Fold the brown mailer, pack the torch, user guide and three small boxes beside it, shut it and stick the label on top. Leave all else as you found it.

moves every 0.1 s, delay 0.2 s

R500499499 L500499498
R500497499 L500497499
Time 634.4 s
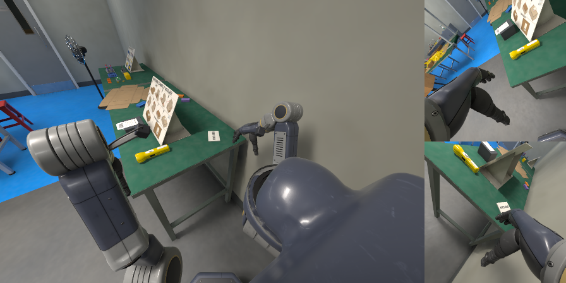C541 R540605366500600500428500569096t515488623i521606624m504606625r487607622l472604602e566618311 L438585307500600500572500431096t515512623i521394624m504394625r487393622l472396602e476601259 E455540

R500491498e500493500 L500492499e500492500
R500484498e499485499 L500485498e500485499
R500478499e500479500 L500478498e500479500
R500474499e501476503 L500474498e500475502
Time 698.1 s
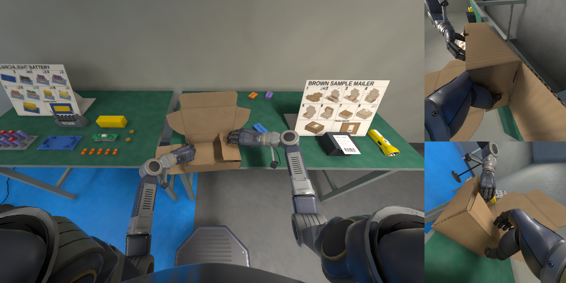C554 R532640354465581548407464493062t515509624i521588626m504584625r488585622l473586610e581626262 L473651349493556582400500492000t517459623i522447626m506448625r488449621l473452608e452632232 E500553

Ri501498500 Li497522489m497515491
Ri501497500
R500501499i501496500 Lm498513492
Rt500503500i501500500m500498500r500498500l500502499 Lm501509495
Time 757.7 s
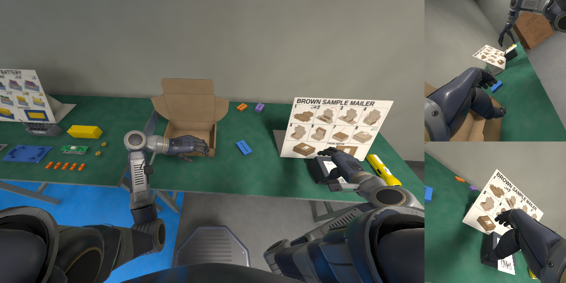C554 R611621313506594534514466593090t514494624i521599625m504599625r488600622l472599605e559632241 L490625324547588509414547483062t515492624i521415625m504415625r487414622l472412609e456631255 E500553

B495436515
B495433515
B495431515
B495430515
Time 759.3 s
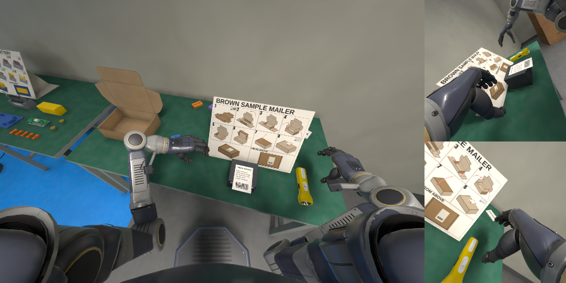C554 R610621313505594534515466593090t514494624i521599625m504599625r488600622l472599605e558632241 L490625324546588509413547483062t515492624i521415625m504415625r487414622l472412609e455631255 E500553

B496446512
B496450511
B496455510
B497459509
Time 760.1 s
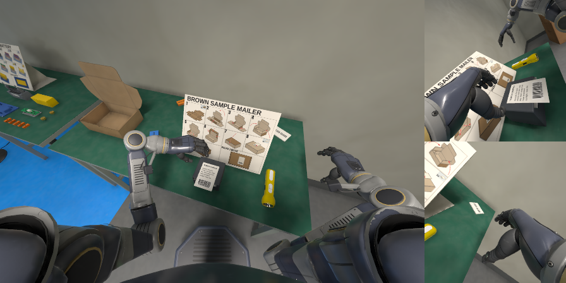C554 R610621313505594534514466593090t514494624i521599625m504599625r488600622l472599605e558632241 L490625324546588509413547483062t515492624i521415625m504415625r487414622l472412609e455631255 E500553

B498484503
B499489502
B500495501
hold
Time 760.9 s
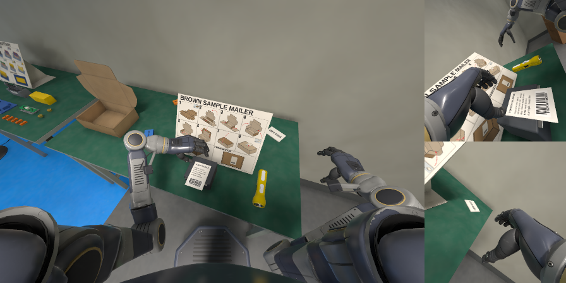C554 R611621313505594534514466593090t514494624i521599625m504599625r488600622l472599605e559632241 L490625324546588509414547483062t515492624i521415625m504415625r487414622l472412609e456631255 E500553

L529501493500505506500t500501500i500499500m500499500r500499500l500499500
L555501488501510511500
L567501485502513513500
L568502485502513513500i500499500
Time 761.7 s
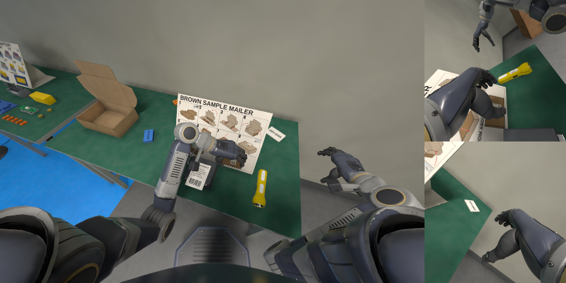C554 R611621313506594534514466593090t514494624i521599625m504599625r488600622l472599605e558632241 L531627316520598500402520510064t514493624i521414625m504414625r487413622l472411609e465626268 E500553

L564508485502512512500
L556514487502510511500
L534525491501506506500
L512532496
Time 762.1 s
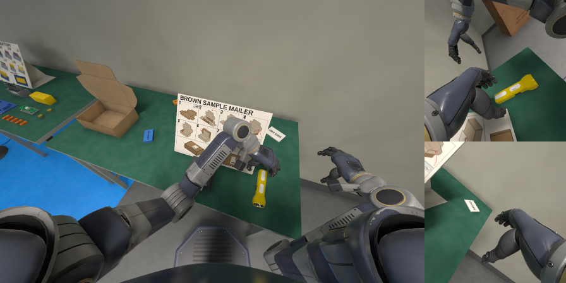C554 R610621313505594534515466593090t514494624i521599625m504599625r488600622l472599605e558632241 L558631310501600500404501528064t514493624i521414625m504414625r487413622l472411609e480615279 E500553

L500523499
hold
hold
L499500499
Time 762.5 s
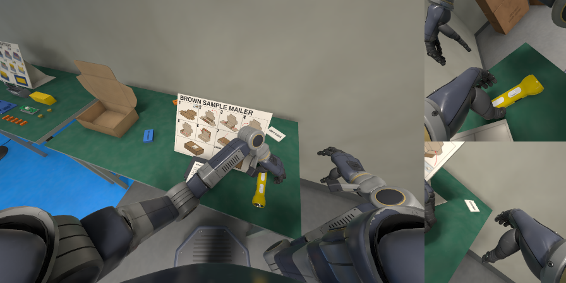C554 R610621313506594534514466593090t514494624i521599625m504599625r488600622l472599605e558632241 L562640309500600500404500529064t514493624i521414625m504414625r487413622l472411609e481616278 E500553

L499502498
L496509493500501500500
L494518488t501495500i500505500m500504500r500504500l500503500
L493523486500501500500t501494500i500502500m500501500r500505500l500505500
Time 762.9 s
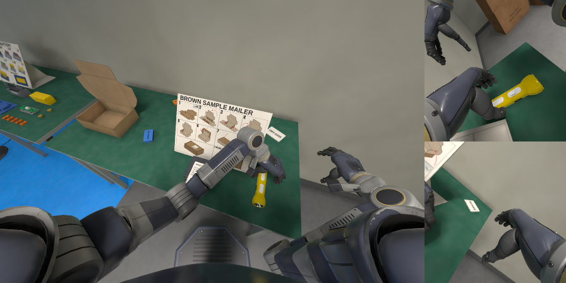C554 R610621313505594534515466593090t514494624i521599625m504599625r488600622l472599605e558632241 L561642308500600500405500530064t514493624i521414625m504414625r487413622l472411609e480617276 E500553

L494522487500502500500t501488500i500505500m500502500
L496519491t500497500i500501500
L498515496t500493500i500505500m500503500r500503500l500503500
L499508499t499502500i500503500
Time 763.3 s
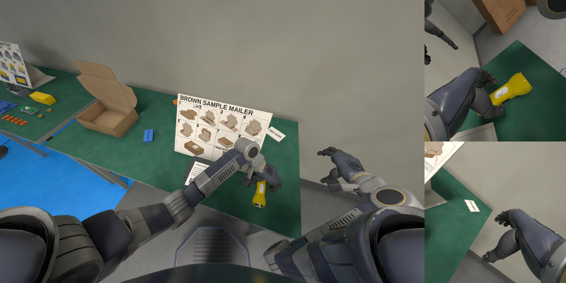C554 R610621313505594534514466593090t514494624i521599625m504599625r488600622l472599605e558632241 L559653303500600500405500532052t515484624i521418625m504416625r487418622l472416609e476621272 E500553

Lt500497500i500502500m500501500
Lt500503500i500501500m500503500
Lt500499500i500503500m500504500r500503500l500503500
Lm500505500
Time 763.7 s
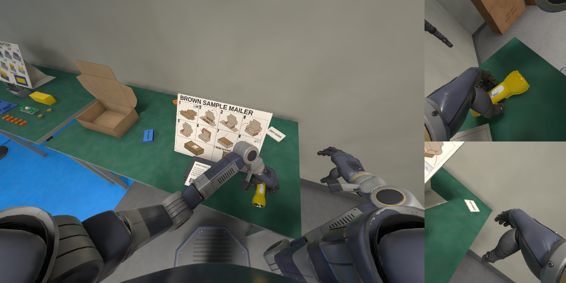C554 R610621313505594534514466593090t514494624i521599625m504599625r488600622l472599605e558632241 L559654303500600500405500532049t515484624i521421625m504419625r487420622l473418609e476622271 E500553

Lt500497500i500502500m500499500l500502500
Lt500490499i500504500m500501500
Lt500498500i500502500r500503500l500502500
Lt500494500i500505500m500504500r500506500l500506500
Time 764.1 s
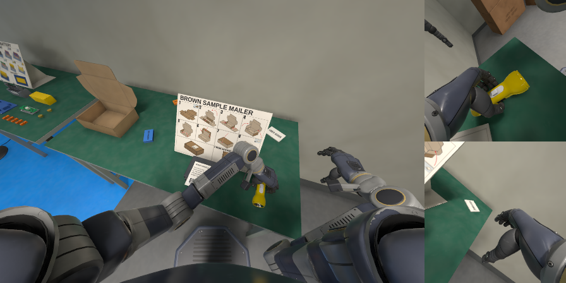C554 R610621313505594534514466593090t514494624i521599625m504599625r488600622l472599605e558632241 L559654303500600500405500532041t515479624i521425625m504421625r487423622l473421609e476622271 E500553

Lt501493499i500505499m500504500
Lt501485497i500509498m500506499r500505500l500505500
Lt501485496i500508498m500505499
Lt501484496i500511498m500506499r500504499l500504500
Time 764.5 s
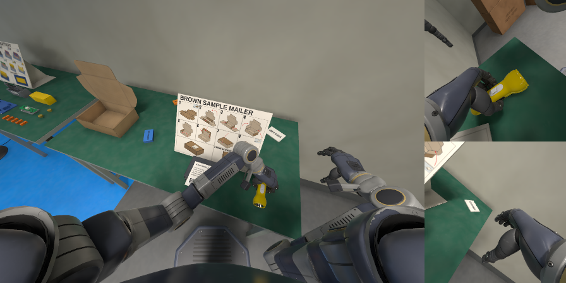C554 R610621313505594534514466593090t514494624i521599625m504599625r488600622l472599605e558632241 L559654303500600500405500532033t516475624i521428625m504426625r487428622l473427609e476622271 E500553

Lr500505499
hold
R499500503499501500500 L499497499t500484496i499511498
R500505524496507502500 L498485497l500501500
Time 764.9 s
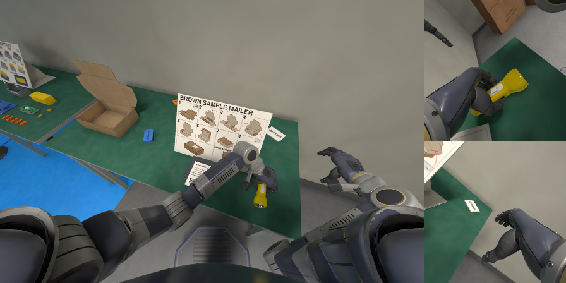C554 R611621313505594534515466593090t514494624i521599625m504599625r488600622l472599605e558632241 L559654303500600500405500532031t516475624i521429625m504429625r487430622l473431609e476622271 E500553

R501510547493514505500 L497469495
R502512557491517506500 L495453488e507497502
R503512559491518505500 L491443481500499500500
R502512559491518505500 L478446481501494499500
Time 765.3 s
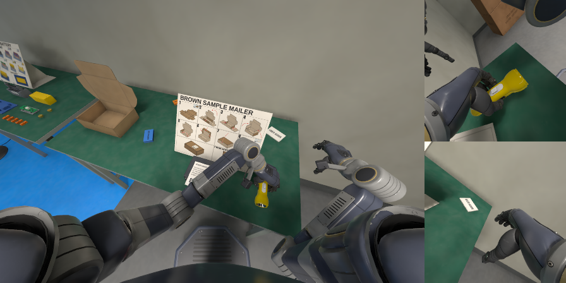C554 R611625330504597523532477592090t514494624i521599625m504599625r488600622l472599605e569631245 L558642301500600500405500532031t516475624i521429625m504429625r487430622l473431609e477621272 E500553

R501512559492518505500 L462457487501489498500
R500513558492518505500 L446475497501482496500
R498515555492517504500 L435490504501477495500
R495516546495512502500e512479538 L431497508502475495500
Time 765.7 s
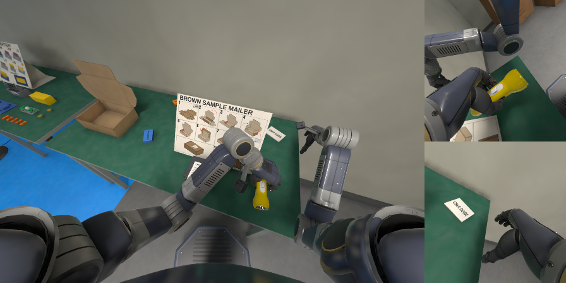C554 R611632355500600508557493582090t514494624i521599625m504599625r488600622l472599605e584624264 L543624296504600502401503516031t516475624i521429625m504429625r487430622l473431609e471625268 E500553

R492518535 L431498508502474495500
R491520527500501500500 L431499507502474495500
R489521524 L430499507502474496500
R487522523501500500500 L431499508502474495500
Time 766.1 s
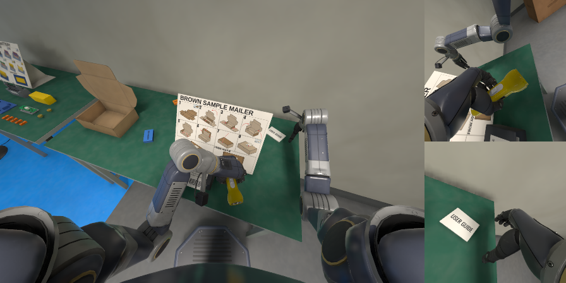C554 R608641373498600502565500576090t514494624i521599625m504599625r488600622l472599605e587617276 L511623299511599509405513473031t516475624i521429625m504429625r487430622l473431609e457632248 E500553

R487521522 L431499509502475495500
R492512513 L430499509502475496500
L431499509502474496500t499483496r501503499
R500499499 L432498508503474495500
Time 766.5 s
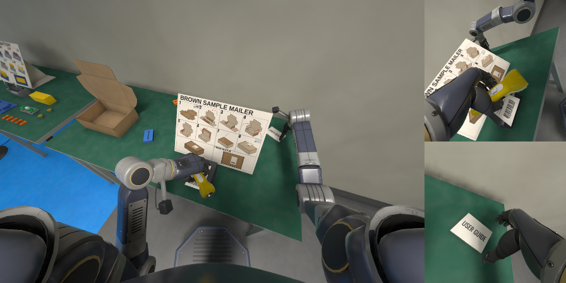C554 R604648380498600503565499576090t514494624i521599625m504599625r488600622l472599605e585615281 L485622303514598516420521444031t516475624i521429625m504429625r487430622l473431609e453631229 E500553

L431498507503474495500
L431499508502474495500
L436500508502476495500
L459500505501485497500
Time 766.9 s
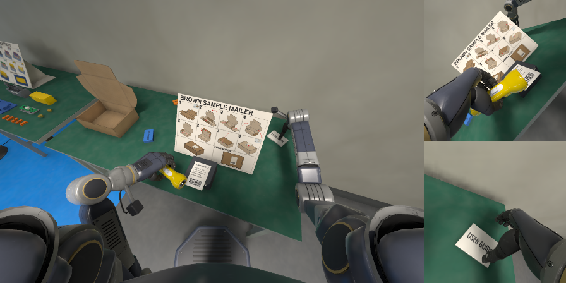C554 R604648380498600503565499576090t514494624i521599625m504599625r488600622l472599605e585616282 L455621306514596525449529419031t515475624i521429625m504429625r488430622l473431609e458630223 E500553

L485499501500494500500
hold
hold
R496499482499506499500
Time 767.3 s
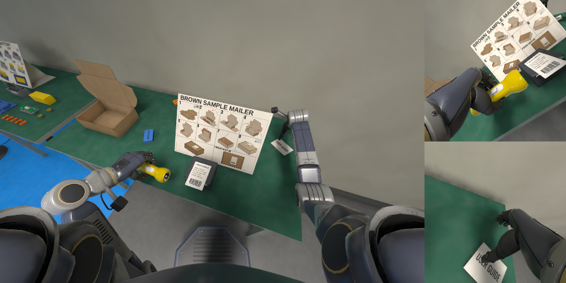C554 R604648380498600503565499576090t514494624i521599625m504599625r488600622l472599605e585616281 L445621307512595528461531413031t515475624i521430625m504429625r488430622l473431609e459631226 E500553

R492499464499511499500
R491499457499513498500 L499500499
R492501460498512498500t501501500r500498500l500499500
R495510475498508499500t501506501i500496501m500498500
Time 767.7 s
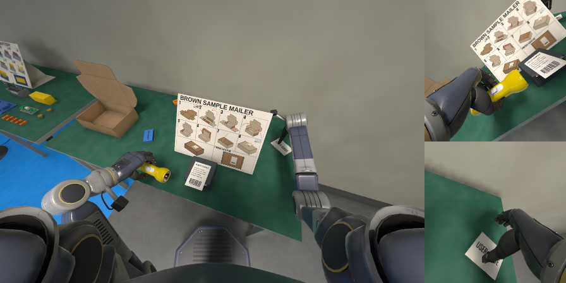C554 R602648368500600502575498567090t515494624i521599625m504599625r488600622l472599605e582621274 L445621308512595528461530413031t515475624i521430625m504429625r488430622l473431609e459630226 E500553

R498518491t500502500i500498500
R500519499t500507501i500496501m500497500
R500514500t500498500i500502500m500499500e502501497
R499507499i500501500
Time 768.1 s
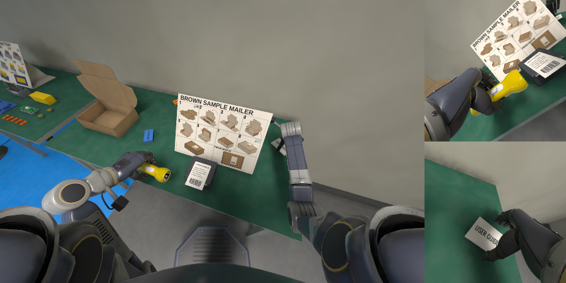C554 R601654362501600501579499561084t515498625i521596626m504597625r488598622l473594607e579624269 L445621308512595528461530413031t515475624i521430625m504429625r488430622l473431609e459631226 E500553

Rt500497499i500501499
hold
Rt500501499i500498500m500498500r500497500l499502499
Rt500503500
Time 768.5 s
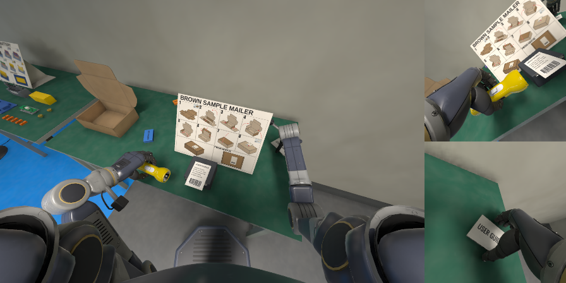C554 R601656362501600501579499561085t515497625i521597625m504597625r488598622l473594607e579624269 L445621308512595528461530413031t515475624i521430625m504429625r488430622l473431609e459631226 E500553

Rt500513501i500493501m500495500
Rt501523501i499488501m500492500
Rt501527500i499486501m500491500r500497500l499500500
R501500499t502531496i499485499m500490499
Rt501517499i500489500m500495500r500493500l500496501
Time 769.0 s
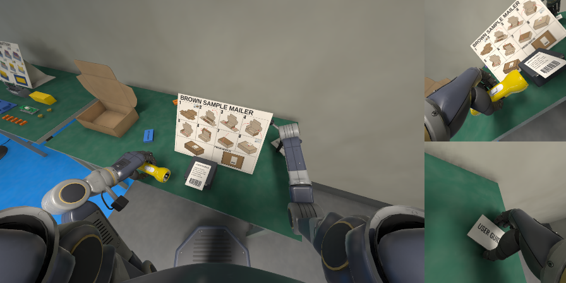C554 R601656362501600501579499561067t515507625i521589626m504590625r488595622l473593608e580624269 L445621308512595528461531413031t515475624i521430625m504429625r488430622l473431609e460631226 E500553

Rt500511499r500492500l500496501
Rt500508498i500493499m500494500r500489500l500493500
Rt500509498r500491500l499495499
Rt500511498i500492499
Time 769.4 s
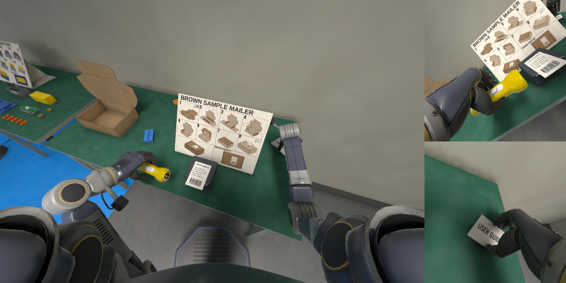C554 R601655363501600501579498561053t516517625i521583626m504585625r488587621l474585610e580624269 L445621308512595528461531413031t515475624i521430625m504429625r488430622l473431609e460631226 E500553

R500503498t501513498m500495499
R500502498t501515498i500492499m500494499
Rt501516497i500491499
hold
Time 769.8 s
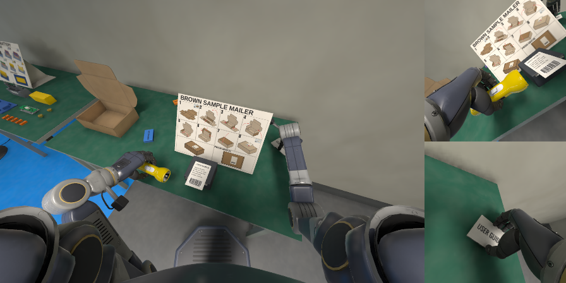C554 R601655362501600501579498561053t516515624i521582626m504584625r488580622l473581609e580624269 L445621308512595528461530413031t515475624i521430625m504429625r488430622l473431609e459631226 E500553

Rt501518497i500490499m500493499
hold
Rt501520496i500488499 L500499499
Rt501522496m500492499
hold
Rt501524496i500487499
R501500498t501525495i500486499m500491499
R503491496t502526494i500485498
R506479491
R510464480t503528493i500484498m500490498
R511456467500499500500 Li500510498r500502500
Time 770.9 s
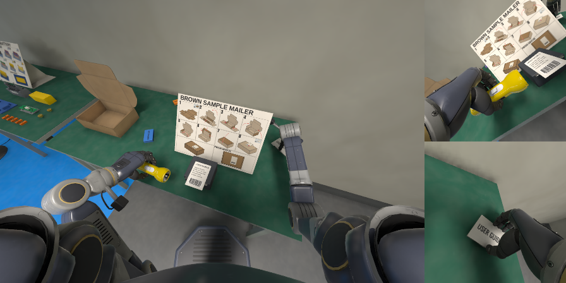C554 R602653361501600500579499561052t514516624i521583626m504585625r488580622l473581609e580624268 L445621308512595528461530413031t515475624i521430625m504429625r488430622l473431609e459631226 E500553

R502458455502494499500t503530492i500482497m500489498
R491465449503488498500
R482471446503485497500t504532491i499481497m500488498
R475474447503484496500
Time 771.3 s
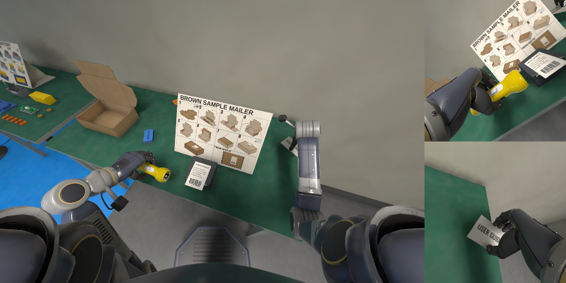C554 R604636346502600503575496566052t513517624i521583626m505585625r488580622l473581609e577628258 L445621308512595528461530413031t515475624i521429625m504429625r487429622l473431609e459631226 E500553

R465478453504482496500t505534490i499480497
R455483461504481497500
R446489473504482497500
R440493483504483497500
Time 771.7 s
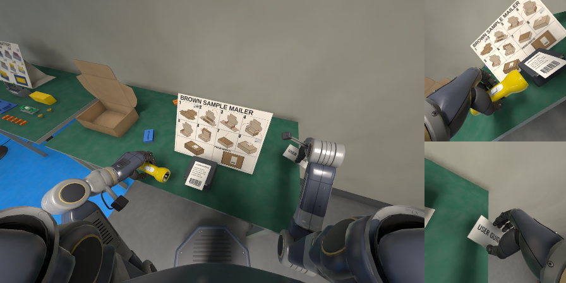C554 R592625325506599511556488582052t513517624i521583626m505585625r488580622l473581609e562632242 L445621308512595528461530413031t515475624i521429625m504429625r487429622l473431609e459631226 E500553

R438496488505483498500e466492462
R438497490505483499500e470488459
R438497490505484499500
R442497490505485498500
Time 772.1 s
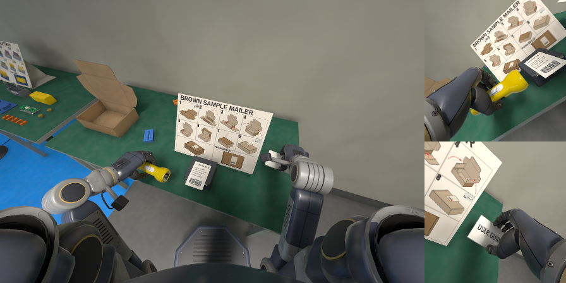C554 R567622318506598520532479592052t513517624i521583626m505585626r488580622l473581609e547629225 L445621308512595528461530413031t515475624i521429625m504429625r487429622l473431609e459630226 E500553

R465498493503490499500
R489499497
R500500500
hold
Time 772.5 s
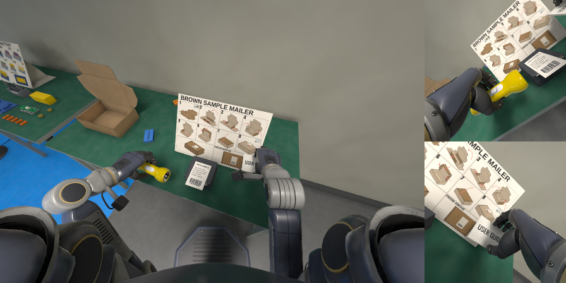C554 R548621315505596526515474595052t513517624i521583626m505585626r488580622l473581609e546625215 L445621308512595528461531413031t515475624i521429625m504429625r487429622l473431609e460631226 E500553

hold
hold
R501500499
hold
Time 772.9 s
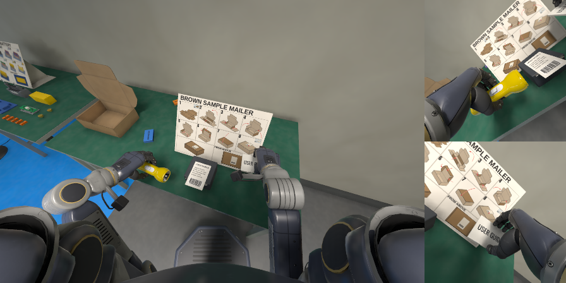C554 R548621315504597526515474595052t513517624i521583626m505585626r488580622l473581609e546626215 L445621308512595528461530413031t515475624i521429625m504429625r487429622l473431609e460631226 E500553

hold
hold
B500502500
B501509499
B502519497
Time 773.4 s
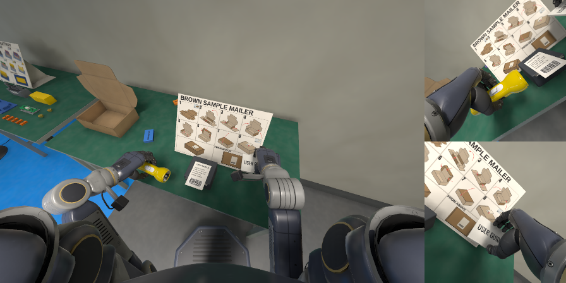C554 R548621315504597526515474595052t513517624i521583626m505585626r488580622l473581609e545626215 L445621308512595528461530413031t515475624i521429625m504429625r487429622l473431609e459631226 E500553

B503529496
B504539495
B505547494
B506553493
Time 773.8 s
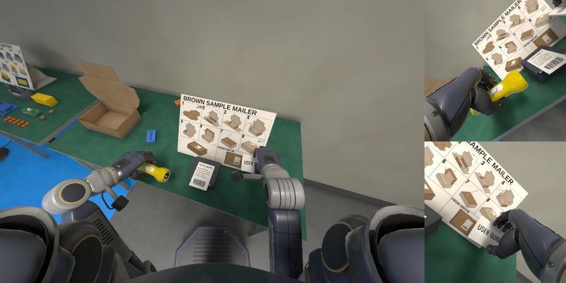C554 R547622315504597526515474595052t513517624i521583626m505585626r488580622l473581609e542626215 L444621308512595528461530413031t515475624i521429625m504429625r487429622l473431609e456631227 E500553

B507558493
B507562492
B507565492
B507566492
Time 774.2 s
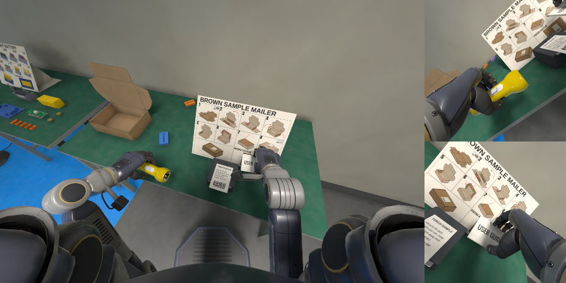C554 R548622315504597526515474595052t513517624i521583626m505585626r488580622l473581609e542626215 L445621308512595528461530413031t515475624i521429625m504429625r487429622l473431609e456631227 E500553

B507566492
B507563491
B507560492
B506554493
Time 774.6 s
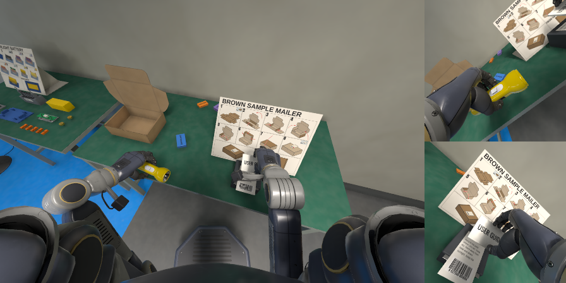C554 R548621315504597526515474595052t513517624i521583626m505585626r488580622l473581609e543626215 L445621308512595528461530413031t515475624i521429625m504429625r487429622l473431609e457631227 E500553

B505548494
B505540495
R503500499 B504532496
B502522497
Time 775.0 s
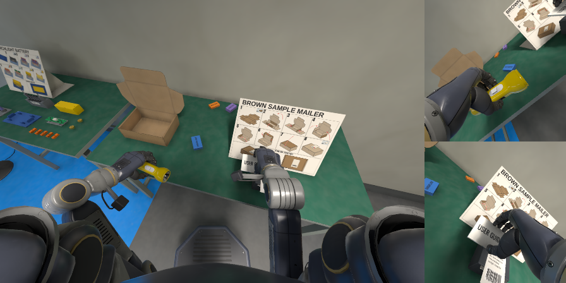C554 R548621315505597526515474595052t513517624i521583626m505585626r488580622l473581609e544625215 L446621308512595528461531413031t515475624i521429625m504429625r487429622l473431609e458631226 E500553

B501512498
B502505500
B505507501
Lt501483495r500504499 B511515502
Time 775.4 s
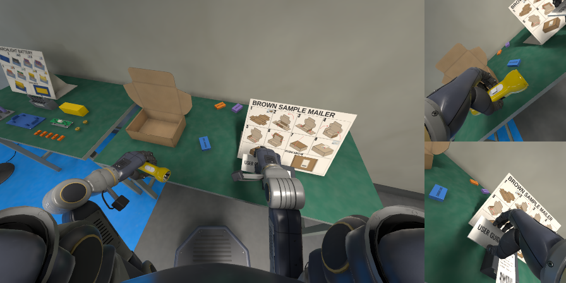C554 R549621315505597526515474595052t513517624i521583626m505585626r488580622l473581609e546625215 L446621308513595528461531413031t515475624i521429625m504429625r487429622l473431609e461631226 E500553

B518524503
L494502502500500499500 B524532505
B529539506
B534544506
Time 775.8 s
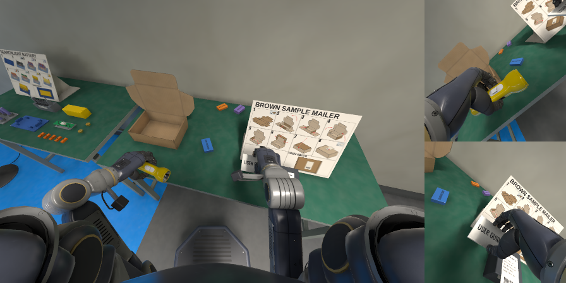C554 R547622315504596526515474595052t513517624i521583626m505585626r488580622l473581609e542626217 L444621308512595528461531413031t515475624i521429625m504429625r487429622l473431609e456631228 E500553

B537548506
B538551507
B539553508
B540553508
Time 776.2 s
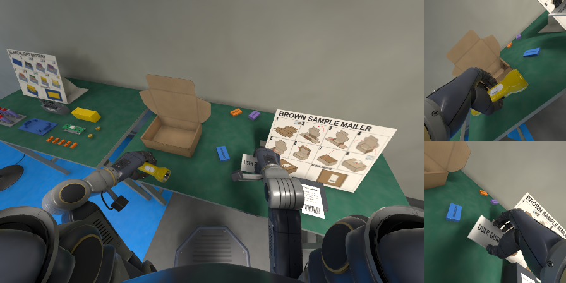C554 R548622315504597526515474595052t513517624i521583626m505585626r488580622l473581609e542626217 L445621308512595528461531413031t515475624i521429625m504429625r487429622l473431609e456631228 E500553

B539552507
B537549506
B534545506
B530540506
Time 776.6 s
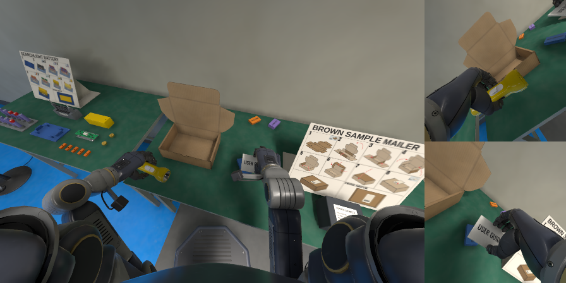C554 R548622315504597525515474595052t513517624i521583626m505585626r488580622l473581609e543626217 L445622308513595528461531413031t515475624i521429625m504429625r487429622l473431609e457630228 E500553

B525533505
B520526504
L503498498 B514518502
B507510501
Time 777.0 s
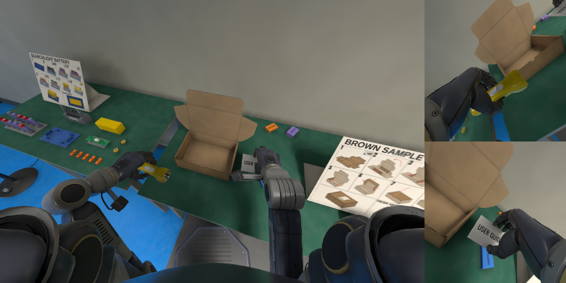C554 R548621315505597525515474595052t513517624i521583626m505585626r488580622l473581609e545625215 L446622307513595528461531413031t515475624i521429625m504429625r487429622l473431609e460630226 E500553

hold
hold
hold
hold
